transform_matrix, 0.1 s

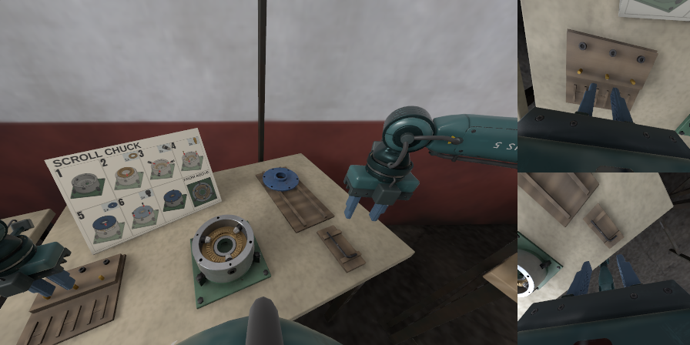R 391 -232 202, 0 0 -100, -10 -100 0, 46. L 270 466 74, 0 0 -100, 39 -92 0, 27. Base. Camera 116 2 525, 80 2 -60, 2 -100 0
right matrix: 0.995 -0.097 0.004 0.391 -0.097 -0.995 -0.004 -0.232 0.004 0.004 -1.000 0.202; gripper: 0.046
left matrix: 0.920 0.391 0.002 0.270 0.391 -0.920 -0.002 0.466 0.001 0.002 -1.000 0.074; gripper: 0.027
base: 0.000 0.000 0.000

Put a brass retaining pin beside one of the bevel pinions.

right matrix: 0.995 -0.095 0.003 0.391 -0.095 -0.995 -0.005 -0.232 0.004 0.005 -1.000 0.202
left matrix: 0.921 0.390 0.003 0.267 0.390 -0.921 0.003 0.507 0.003 -0.001 -1.000 0.064
